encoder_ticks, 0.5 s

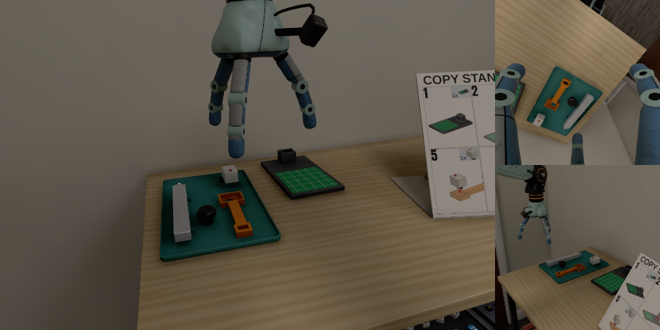R joints -18 -2 98 -4 73 -72, 384 113 241, 0 0 -100, 0 100 0, 142, tips 0 -82 147, 71 41 147, -71 41 147. Torso joints 146. Base. Camera -2 222 355, 89 -23 -39, -26 -96 -4
1846,2022,3164,2006,2882,1234,142,0,-82,147,71,41,147,-71,41,147,146,0,0,2048

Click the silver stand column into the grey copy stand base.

1843,2067,3121,2007,2881,1300,124,0,-69,147,60,35,147,-60,35,147,146,0,0,2048
